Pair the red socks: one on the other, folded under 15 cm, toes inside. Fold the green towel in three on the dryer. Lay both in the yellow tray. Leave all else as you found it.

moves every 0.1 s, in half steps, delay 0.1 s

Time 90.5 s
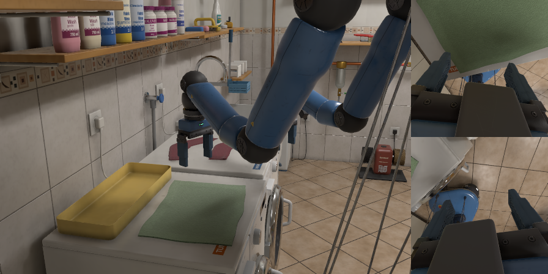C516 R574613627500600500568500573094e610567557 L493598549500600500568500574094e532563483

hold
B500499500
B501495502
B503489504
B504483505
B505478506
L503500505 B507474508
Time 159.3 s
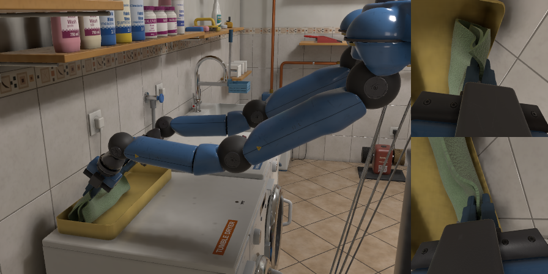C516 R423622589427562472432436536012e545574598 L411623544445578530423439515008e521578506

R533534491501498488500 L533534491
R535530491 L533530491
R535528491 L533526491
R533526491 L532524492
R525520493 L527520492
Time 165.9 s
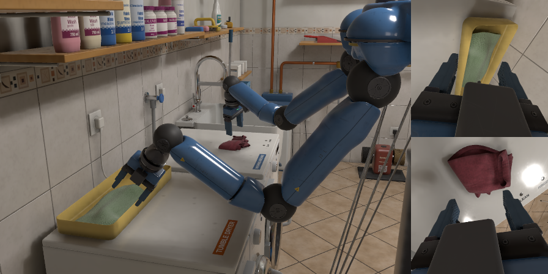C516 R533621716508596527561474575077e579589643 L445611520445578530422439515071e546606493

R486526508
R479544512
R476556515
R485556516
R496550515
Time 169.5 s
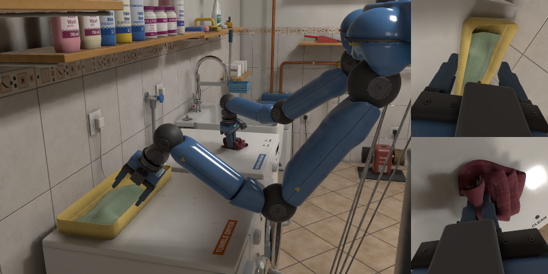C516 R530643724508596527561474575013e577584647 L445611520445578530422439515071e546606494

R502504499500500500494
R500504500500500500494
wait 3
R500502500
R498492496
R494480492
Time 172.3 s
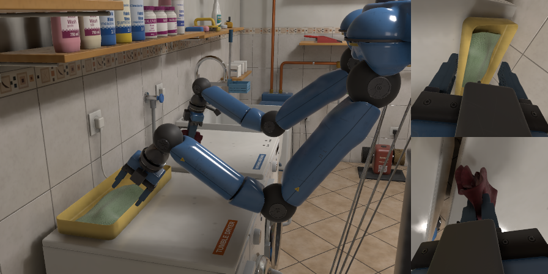C516 R482616669476595522476472593012e562589622 L445611521445578530422439515071e546606494

R449496440509464505500
R446496439510464507500
R446498439511464506500
R446498439511464506500
R446496439513464505500
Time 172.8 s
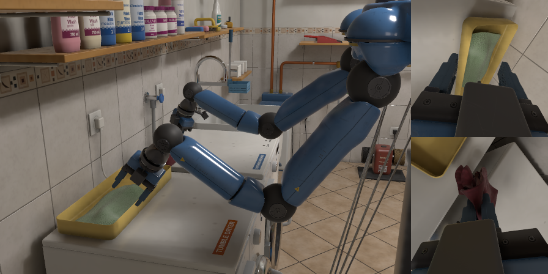C516 R467615652464591520448463577012e559589614 L445611521445578530422439515071e546606494

R446498439514464507500
R447498441514466507500
R447498441514466507500
R446496439516466506500
R448500438517466508500
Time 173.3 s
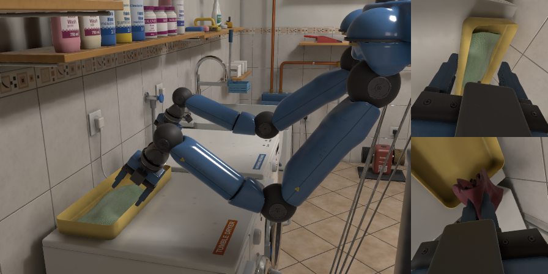C516 R451615635453586518429451550012e554586607 L445611521445578530422439515071e546606494

R447512441517468508500
R450528448516472506500
R465550467511482504500
R483564488505492502500
R498566496503496501500
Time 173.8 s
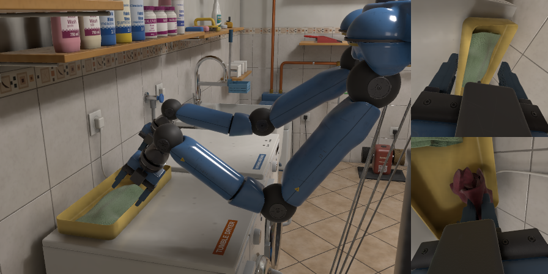C516 R438621621444581516422442523012e549581601 L445611520445578530422439515071e546606494

R508558499
R514546498
R518534496
R516524497
R510514498500500500534
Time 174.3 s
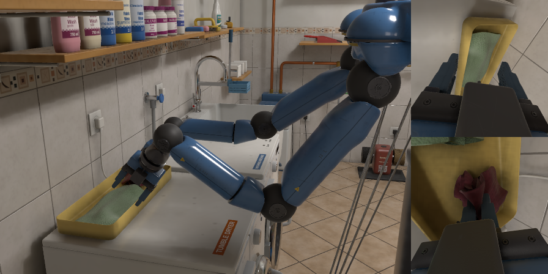C516 R439635620443581516422441522012e552585600 L445611521445578530422439515071e546606494

R506506499
R504500500
R504498498
R504496498
hold
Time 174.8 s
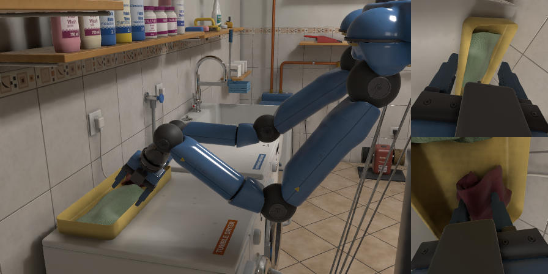C516 R441638619443581516422441522038e554587600 L445611521445578530422439515071e546606494

hold
hold
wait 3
R504490498
R508478499
R514460496
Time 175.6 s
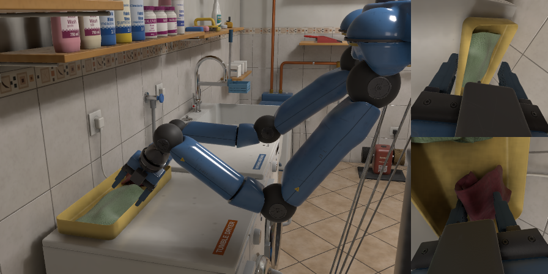C516 R442637619443581516422441522046e554588600 L445611521445578530422439515071e546606494

R519442498500500500514
R525432506500500496500
R529432520499500492538
R527440532497500488500
R524454539496500486538
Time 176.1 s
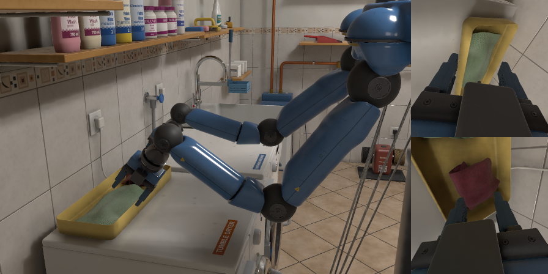C516 R448621620446583515420444522056e557590600 L445611520445578530422439515071e546606493

R518470536497500488500
R513480523499500492500
R507490510498500495500
hold
hold
